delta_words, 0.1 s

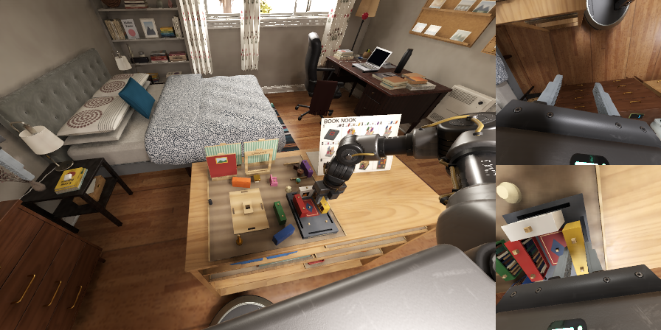R 321 646 400, 0 100 0, 99 0 17, 25. L -445 256 182, 0 100 0, -18 0 -98, 59. Base. Head -15 47. Camera 718, 0 73 69, 100 0 0

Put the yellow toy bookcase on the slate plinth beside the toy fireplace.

R left 1 down 5 tipaway 0 close 25 L right 0 B500500500
